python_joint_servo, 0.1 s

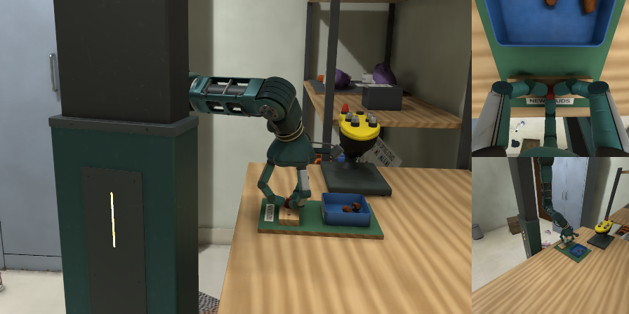R joints 103 -10 101 40 -88 95, 91 -256 848, 0 0 -100, -95 32 0, 14, tips 0 -14 138, 13 8 137, -14 8 137. Torso joints 814. Base. Camera -880 -432 1207, 93 28 -25, 29 -96 1
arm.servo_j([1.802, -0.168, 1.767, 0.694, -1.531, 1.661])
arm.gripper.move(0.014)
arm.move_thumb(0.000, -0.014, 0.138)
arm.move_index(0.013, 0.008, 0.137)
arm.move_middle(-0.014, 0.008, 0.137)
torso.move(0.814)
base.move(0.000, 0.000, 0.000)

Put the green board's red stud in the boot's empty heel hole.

arm.servo_j([1.802, -0.167, 1.763, 0.693, -1.529, 1.660])
arm.gripper.move(0.000)
arm.move_thumb(0.000, -0.012, 0.135)
arm.move_index(0.009, 0.005, 0.134)
arm.move_middle(-0.010, 0.005, 0.134)
